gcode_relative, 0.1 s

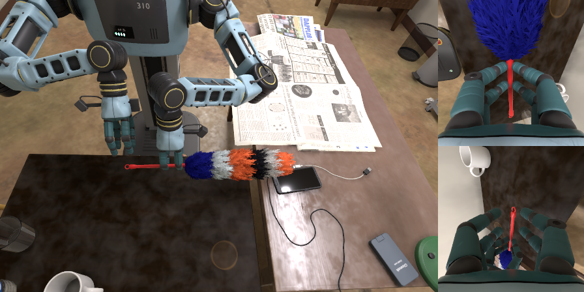R 486 4 206, 59 7 -80, -80 -11 -59, 30, tips 19 -23 131, 19 23 131, -19 23 131, -19 -23 131. L 511 129 161, 29 1 -96, 96 1 29, 4, tips 19 8 131, 19 -12 131, -19 -11 131, -19 9 130. Camera 830 189 755, -54 10 -84, 4 99 9

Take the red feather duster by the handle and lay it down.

T1 G91 G1 X0.4 Y0.6 Z-1.5 A0.3 B0.0 C-0.6 S29.5
T2 G91 G1 X0.3 Y-3.1 Z-0.2 A0.0 B0.0 C0.0 S0.0
